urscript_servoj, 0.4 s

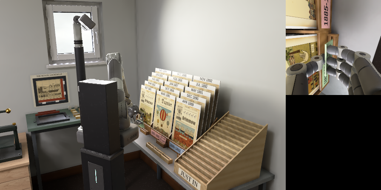R joints -41 39 -11 110 -52 30 -84, 602 203 106, 39 -24 -89, -76 46 -46, 0, tips 0 -27 176, 30 -7 165, 0 -7 165, -30 -7 165. Torso joints 721. Base. Camera -1078 -909 820, 82 52 -23, 53 -85 -3
servoj([-0.7118, 0.6807, -0.1882, 1.9180, -0.9036, 0.5314, -1.4728])
rq_move(255)
set_thumb([0.000, -0.027, 0.176])
set_index([0.030, -0.007, 0.165])
set_middle([0.000, -0.007, 0.165])
set_ring([-0.030, -0.007, 0.165])
set_torso([0.721])
set_base([0.000, 0.000, 0.0000])

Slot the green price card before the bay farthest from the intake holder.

servoj([-0.4522, 0.7200, -0.0152, 1.8040, -0.7020, 0.5817, -1.8283])
set_thumb([0.000, 0.001, 0.164])
set_index([0.030, -0.020, 0.155])
set_middle([0.000, -0.020, 0.156])
set_ring([-0.030, -0.020, 0.156])
set_torso([0.722])
